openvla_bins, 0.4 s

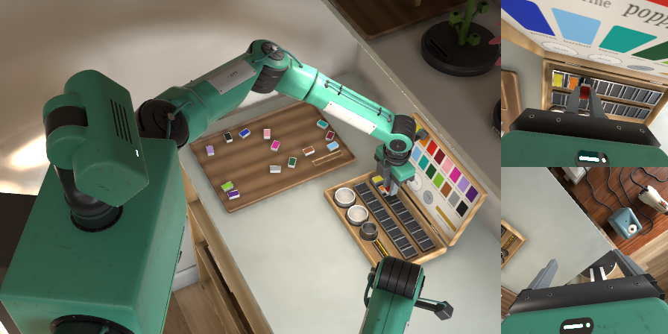R 265 329 1368, 4 64 77, -12 77 -63, 110. L 368 53 1827, 4 64 77, 46 67 -58, 18. Camera 1509, -4 -64 -77

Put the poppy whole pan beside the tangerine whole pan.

128 128 128 128 128 128 255 131 135 131 128 131 132 0
